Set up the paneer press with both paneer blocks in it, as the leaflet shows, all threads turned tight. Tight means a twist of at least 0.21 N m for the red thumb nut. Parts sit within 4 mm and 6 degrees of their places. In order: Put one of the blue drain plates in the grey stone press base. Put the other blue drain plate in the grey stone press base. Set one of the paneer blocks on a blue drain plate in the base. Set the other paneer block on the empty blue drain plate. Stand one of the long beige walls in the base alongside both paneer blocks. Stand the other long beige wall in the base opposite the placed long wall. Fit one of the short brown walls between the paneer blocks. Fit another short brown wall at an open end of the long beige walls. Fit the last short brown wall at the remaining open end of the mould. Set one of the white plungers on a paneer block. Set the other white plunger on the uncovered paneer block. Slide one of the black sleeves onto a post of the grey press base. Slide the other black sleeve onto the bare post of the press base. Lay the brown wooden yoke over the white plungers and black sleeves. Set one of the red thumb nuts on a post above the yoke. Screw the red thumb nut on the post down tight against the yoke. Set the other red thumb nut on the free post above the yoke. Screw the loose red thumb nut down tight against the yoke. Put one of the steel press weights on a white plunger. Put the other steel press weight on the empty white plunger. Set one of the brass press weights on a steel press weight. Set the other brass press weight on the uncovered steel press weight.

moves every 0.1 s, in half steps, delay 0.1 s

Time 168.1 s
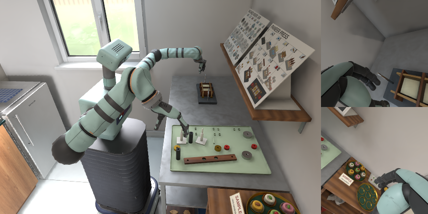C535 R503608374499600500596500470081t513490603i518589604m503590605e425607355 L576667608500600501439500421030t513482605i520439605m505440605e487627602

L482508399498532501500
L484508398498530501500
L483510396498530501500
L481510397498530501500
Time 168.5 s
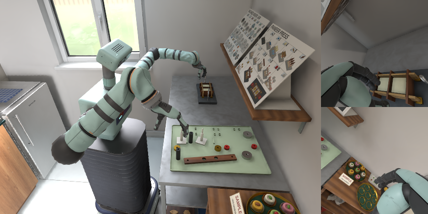C535 R503608374499600500596500470081t513490603i518589604m503590605e425607355 L572669586500600501422501437030t513482605i520439605m505440605e485626603

L482508399498530501500
L484508398497530499500
L483508396497530499500
L481508397498528501500
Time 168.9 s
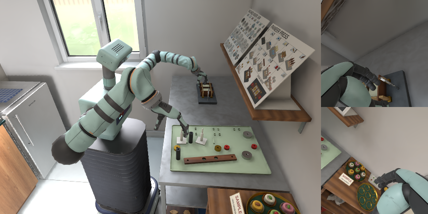C535 R503608374499600500596500470081t513490603i518589604m503590605e425607355 L569672563500600501410500456030t513482605i520439605m505440605e490631601

L482510399500528500500
L485510400500530500500
L482510399498530501500
L482508399498530501500
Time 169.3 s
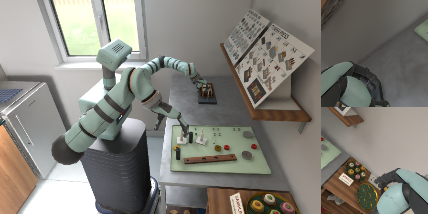C535 R503608373499600500596500470081t513490603i518589604m503590605e425607355 L565675540500600501403500478030t513482605i520439605m505440605e499639596

L483508401500528500500
L483508401500528500500
L482508399498530501500
L482510399497530499500
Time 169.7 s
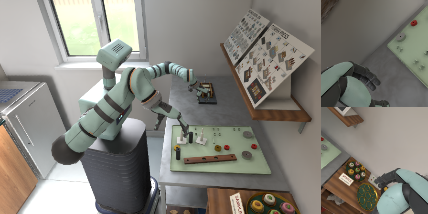C535 R503608373500600500596500470081t513490603i518589604m503590605e425607355 L562677517500600501400500500030t513482605i520439605m505440605e510647585

L481510401497528499500
L481508401498528501500
L483508401498530501500
L484510402499532498500e526534425
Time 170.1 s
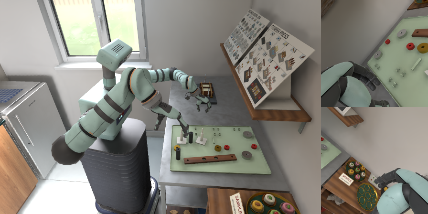C535 R503608373500600500596500470081t513490603i518589604m503590605e425607355 L558680494500600501402500522030t513482605i520439605m505440605e519653571

L483510411499532498500e519534433
L486510423498530501500
L489512439498518501500
L490514456
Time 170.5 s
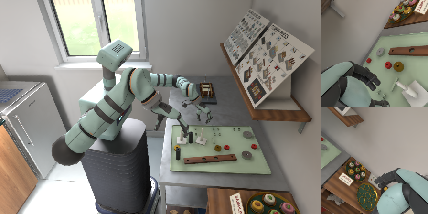C535 R503609373500600500596500470081t513490603i518589604m503590605e425607355 L555683474500600501411500545030t513482605i520439605m505440605e524659556

L493506479
L496500495
L499498503
hold
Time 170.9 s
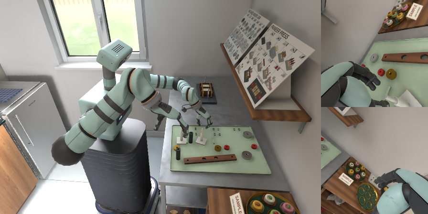C535 R503609373500600500596500471081t513490603i518589604m503590605e425607355 L554685467500600500412500547030t513482605i520439605m505440605e524660550

L499502503
L497524503
L497546503
L497552503
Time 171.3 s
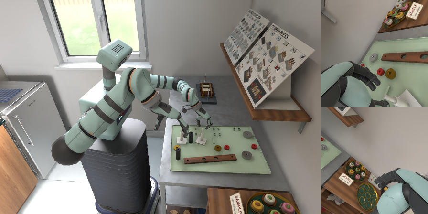C535 R503608373500600500596500470081t513490603i518589604m503590605e425607355 L554688468500600500412500547030t513482605i520439605m505440605e524662551

L497550503
L496540502
L498528501
L499514503
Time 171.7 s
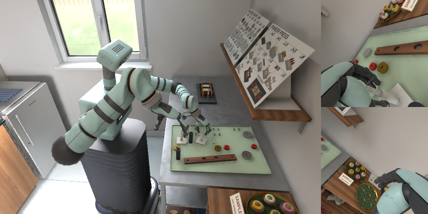C535 R503608373500600500596500471081t513490603i518589604m503590605e425607355 L554699468500600500412500547030t513482605i520439605m505440605e521669551

hold
hold
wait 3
L500496504
hold
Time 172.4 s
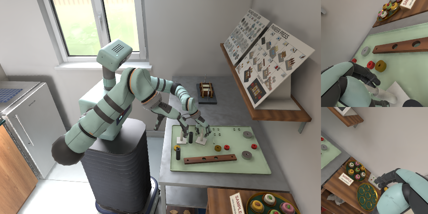C535 R503609373500600500596500471081t513490603i518589604m503590605e425607355 L554701468500600500412500547030t513482605i520439605m505440605e521670552

hold
hold
L499500503t499495500i500505500m500505500
L498500501
Lt500495500i500505500m500505500
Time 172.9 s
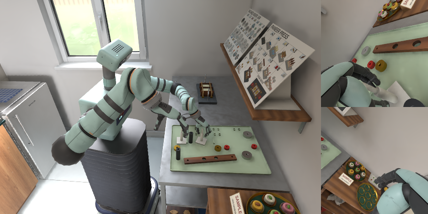C535 R503608373500600500596500471081t513490603i518589604m503590605e425607355 L554701468500600500412500547028t513481605i520440605m505441605e521670552

L496498502t500495500i500505500m500505500
Lt500496500i500505500m500505500
Lt500495500i500505500m500505500
Lt500495500i500505500m500505500
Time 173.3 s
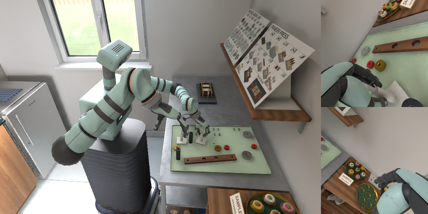C535 R503609373500600500596500471081t513490603i518589604m503590605e425607355 L554702468500600500412500547015t513475605i520447605m505447605e521670552

L499494503t500497500i500503500m500504500
L501476506t501493498i499503499m500502499
L503458516t502485494i499507497m500505497
L508448544t502480492i498510496m499507496
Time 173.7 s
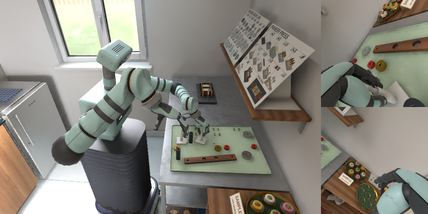C535 R503609373500600500596500471081t513490603i518589604m503590605e425607355 L554700468500600500412500547010t513473605i520449606m505451606e521669552

L515446574500496500500m499507496
L518454592500492500500t502481493i498512496m499509496
L522462600500492500500
L524468601500492500500m500508497
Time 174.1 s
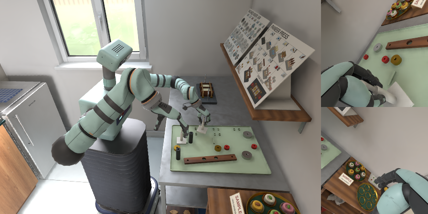C535 R503609373500600500596500471081t513490603i518589604m503590605e425607355 L557689483500600500410500544007t513470604i520449606m504452604e520662564

L524468601500492500500e467476569
L522470602500492500500
L522470600502492499500i497513495m500506497
L522470600502492499500
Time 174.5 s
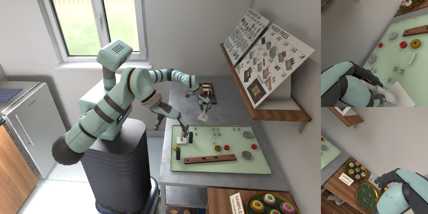C535 R503608373500600500596500471081t513490603i518589604m503590605e425607355 L564682508500600499408501538006t513470604i521449606m504453605e509654585

L522470602501492502500
L522470602501492502500
L522470600500490500500
L523470599502490499500
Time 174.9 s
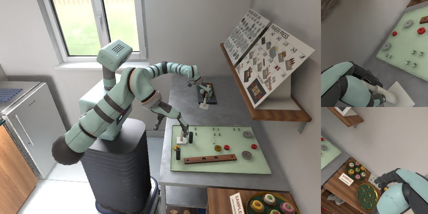C535 R503608373500600500596500471081t513490603i518589604m503590605e425607355 L568677528500600500406500533006t513470604i520448606m504453604e502647594

L523470599502492499500e465476526
L522472600500492500500
L522472602500492500500
L522470600502492499500
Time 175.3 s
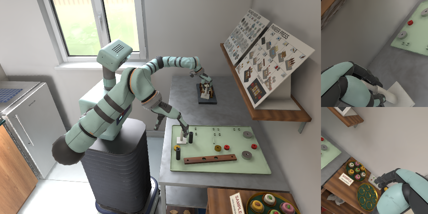C535 R503608373500600500596500471081t513490603i518589604m503590605e425607355 L574671550500600499404500527006t513470604i520448606m504453604e493640600

L520470600502492499500
L522470600502492499500
L522470600502492499500
L521470598502492499500
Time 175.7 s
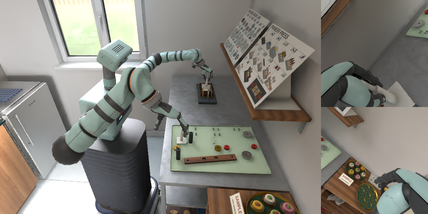C535 R503608374500600500596500471081t513490603i518589604m503590605e425607355 L579665573500600499402500521006t513470604i520448606m504453604e489635603

L521470598502492499500t501483493i498514494
L522478600502490499500
L523490599502490499500
L521520589502492499500
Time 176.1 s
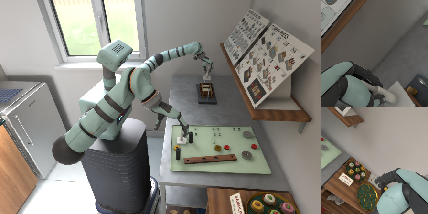C535 R503608374500600500596500471081t513490603i518589604m503590605e425607355 L585659596500600499401500515006t512470604i521449605m504453604e492636601

L517550573503494501500
L510576548503496501500
L505588522
L501574506t504482493
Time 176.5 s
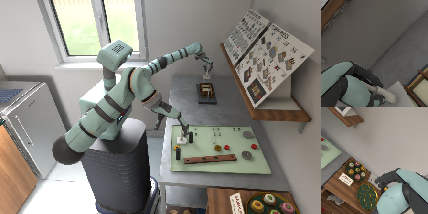C535 R503608374500600500596500471081t513490603i518589604m503590605e425607355 L589670612500600499401500511006t511470604i521450605m504453605e497642597

L496552500t503485494i497511496m501504498
L497526497t503487495i497510496m501503498
Lt503487496m501503499
L497496497
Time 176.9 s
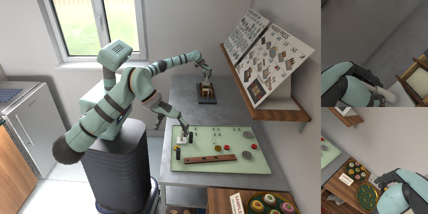C535 R503608374500600500596500471081t513490603i518589604m503590605e425607355 L589683613500600500401500510007t512471604i521450605m505453605e496648598

Lt502487496m500503499
hold
hold
hold
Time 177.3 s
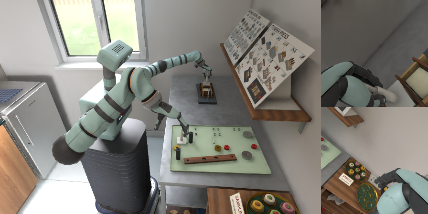C535 R503608374499600500596500471081t513490603i518589604m503590605e425607355 L589683613500600500401500510007t513471604i520449605m505453605e496648598

L497494497
L496494495
hold
hold
hold
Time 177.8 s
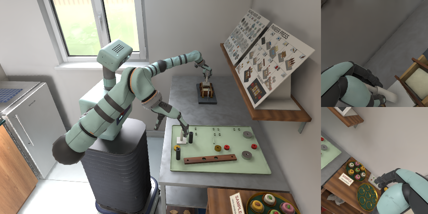C535 R503608374499600500596500471081t513490603i518589604m503590605e425607355 L589682613500600500401500510007t513471604i520449605m505453605e496648598

L496496500505490496500
L493496499509482490500
L492498497t502486495i498511496
L495500498t503484494i497512496m500504498
